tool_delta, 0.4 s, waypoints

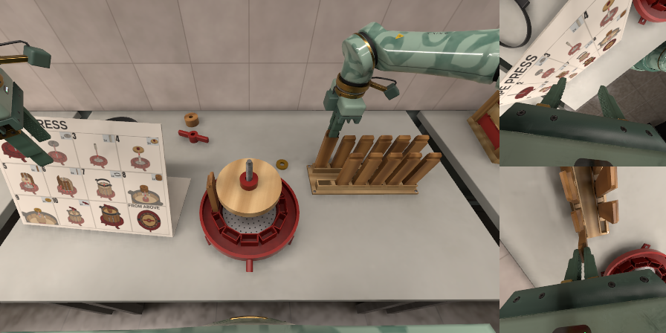R 221 408 438, 0 100 0, 0 0 -100, 7. L -378 295 278, 1 100 0, 53 -1 -85, 61. Base. Head -1 52. Camera 1434, 0 79 62, 100 0 0

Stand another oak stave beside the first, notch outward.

R431514457501500547493 L499500500 B500500500
